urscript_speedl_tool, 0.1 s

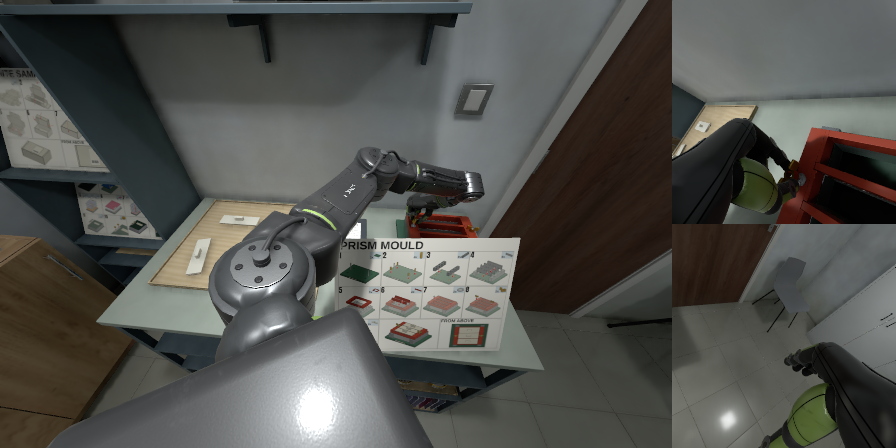R 436 225 -302, 0 100 0, 91 0 42, 96, tips 15 -12 123, 21 106 124, 4 106 125, -13 107 122, -28 104 102. L 275 519 579, -4 100 1, 66 4 -75, 3, tips 16 -34 124, 17 -59 126, 7 -45 63, -10 -43 56, -22 -42 51. Base. Head 66 43. Camera 1435, 0 68 73, 100 0 0

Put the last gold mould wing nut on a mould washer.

speedl(in_tool([0.000, 0.000, 0.000, 0.00, 0.00, 0.00]), a=5) # right
rq_move(0) # right
set_thumb([0.000, 0.000, 0.000]) # right
set_index([0.000, 0.000, 0.000]) # right
set_middle([0.000, 0.000, 0.000]) # right
set_ring([0.000, 0.000, 0.000]) # right
set_little([0.000, 0.000, 0.000]) # right
speedl(in_tool([0.000, 0.000, 0.000, 0.00, 0.00, 0.00]), a=5) # left
rq_move(255) # left
set_thumb([0.000, 0.000, 0.000]) # left
set_index([0.000, 0.000, 0.000]) # left
set_middle([0.000, 0.000, 0.000]) # left
set_ring([0.000, 0.000, 0.000]) # left
set_little([0.000, 0.000, 0.000]) # left
set_base([0.000, 0.000, 0.00])
set_head([0.00, 0.00])
